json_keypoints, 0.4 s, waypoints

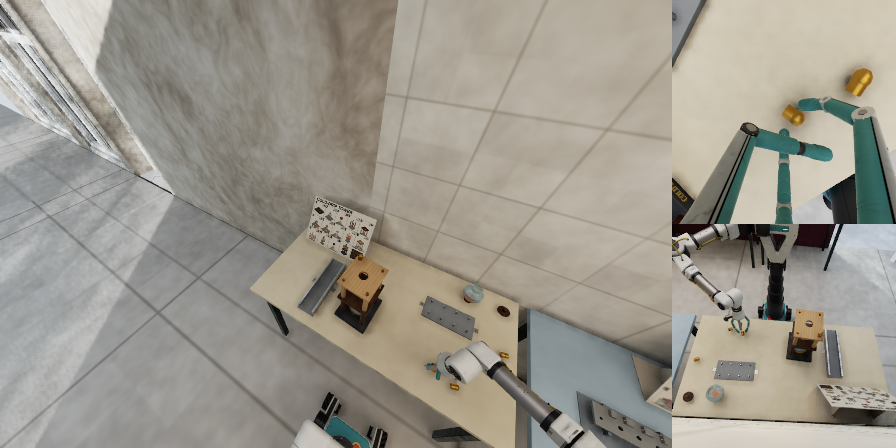R 486 -211 39, 25 5 -97, -95 -20 -26, 58, tips 0 53 154, 24 13 200, -23 13 200. Base. Camera 59 31 1148, 61 36 -71, 50 -87 -1
{"arm": {"points": [456.3, -217.0, 155.1, 523.4, -203.3, 49.0, 449.3, -218.8, 29.0], "thumb": [0.0, 53.0, 154.3], "index": [23.5, 13.5, 199.7], "middle": [-23.1, 13.3, 199.5]}, "base": [0.0, 0.0, 0.000]}

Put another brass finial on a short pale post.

{"arm": {"points": [454.9, -216.2, 134.3, 522.1, -201.7, 28.4, 447.9, -218.0, 8.2], "thumb": [0.0, 52.9, 154.5], "index": [24.3, 13.7, 199.8], "middle": [-23.3, 13.4, 199.5]}}
